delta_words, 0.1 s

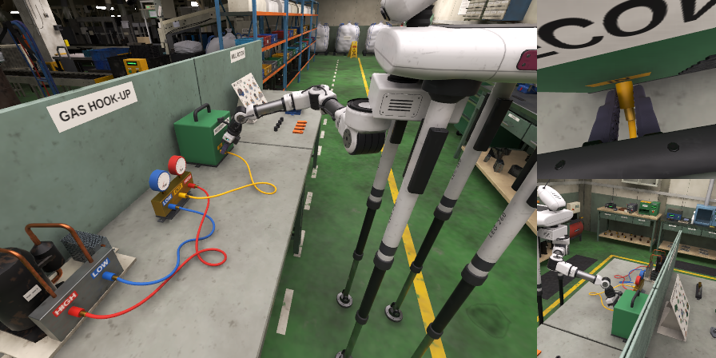R -239 570 1138, -47 87 12, 25 1 97, 18. Base. Camera 637, -1 55 84, 100 2 0

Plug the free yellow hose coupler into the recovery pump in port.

R right 0 tipaway 0 open 12
